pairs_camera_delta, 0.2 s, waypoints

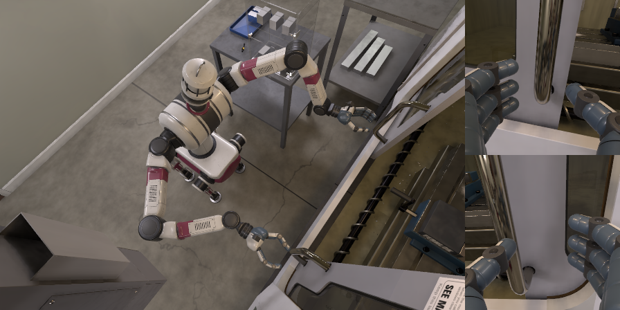R 186 384 979, 82 53 -23, -58 77 -28, 54, tips 0 -37 145, 23 35 146, 0 35 146, -23 35 146. L 657 -151 1247, 87 41 -26, -48 82 -31, 49, tips 0 34 145, 23 -33 146, 0 -33 146, -23 -33 146. Camera 2054, -13 -42 -90

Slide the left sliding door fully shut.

R: position x=-3 y=-2 z=-2 rotation rx=-0.5 ry=+0.8 rz=-0.5 grip=+1 thumb thumb_x=+0 thumb_y=+0 thumb_z=+0 index index_x=+0 index_y=+0 index_z=+0 middle middle_x=+0 middle_y=+0 middle_z=+0 ring ring_x=+0 ring_y=+0 ring_z=+0 | L: position x=-1 y=-2 z=-3 rotation rx=-0.5 ry=+0.9 rz=-0.1 grip=+1 thumb thumb_x=+0 thumb_y=+1 thumb_z=+0 index index_x=+0 index_y=+0 index_z=+0 middle middle_x=+0 middle_y=+0 middle_z=+0 ring ring_x=+0 ring_y=+0 ring_z=+0
